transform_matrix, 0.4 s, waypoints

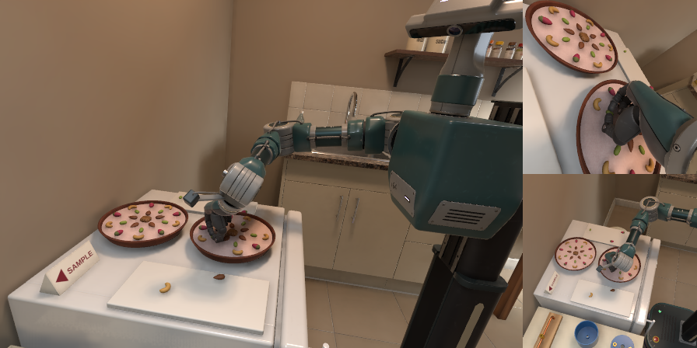R 523 -8 31, 0 -1 -100, 59 -81 1, 0, tips 18 35 106, 19 55 108, 6 44 66, -10 41 59, -21 41 53. Base. Camera 369 580 432, 8 -94 -33, -99 -11 9
matrix: 0.806 0.592 0.002 0.523 0.592 -0.806 -0.012 -0.008 -0.005 0.011 -1.000 0.031; gripper: 0.000; thumb: 0.018 0.035 0.106; index: 0.019 0.055 0.108; middle: 0.006 0.044 0.066; ring: -0.010 0.041 0.059; little: -0.021 0.041 0.053
base: 0.000 0.000 0.000

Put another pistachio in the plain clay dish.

matrix: 0.806 0.592 0.003 0.523 0.592 -0.806 -0.013 -0.008 -0.005 0.012 -1.000 0.031; gripper: 0.005; thumb: 0.018 0.031 0.106; index: 0.018 0.061 0.108; middle: 0.006 0.043 0.067
base: 0.000 0.000 -0.001
